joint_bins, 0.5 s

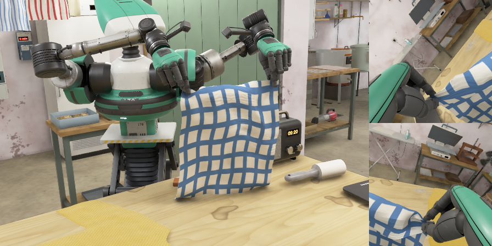R joints 113 1 -79 89 -115 73 -96, 447 230 1217, 9 36 -93, 95 24 19, 0, tips 15 34 125, 18 49 125, 6 45 64, -10 43 56, -22 42 51. L joints 59 126 -32 122 96 -58 29, 378 474 1221, 17 13 -98, -95 -25 -20, 0, tips 15 -37 125, 17 -52 126, 6 -45 63, -10 -43 56, -22 -42 51. Torso joints 283. Camera 1465 299 1396, -96 -7 -25, -7 100 -4

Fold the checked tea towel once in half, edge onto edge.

114 106 96 72 127 87 105 0 128 135 125 129 121 124 128 128 128 128 128 128 128 128 127 87 86 128 105 71 152 154 0 128 128 128 128 128 128 128 128 128 128 128 128 128 128 128 129
